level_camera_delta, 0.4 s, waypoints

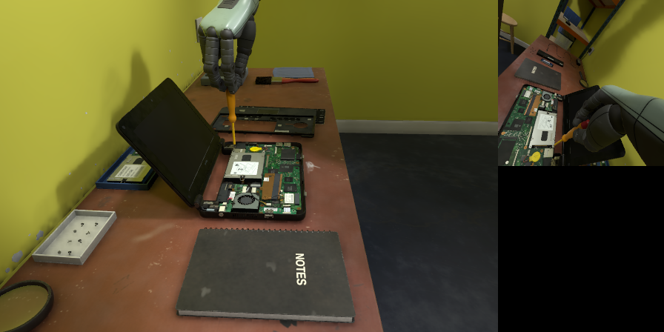R -40 190 674, -7 100 -3, -55 -6 -83, 3, tips 19 46 148, 30 67 150, 7 69 150, -14 52 67. Camera 359, -2 49 87, 100 4 0

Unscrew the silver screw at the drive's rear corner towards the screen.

R501500499499554501497t500516494i498490497m500490496r500500500
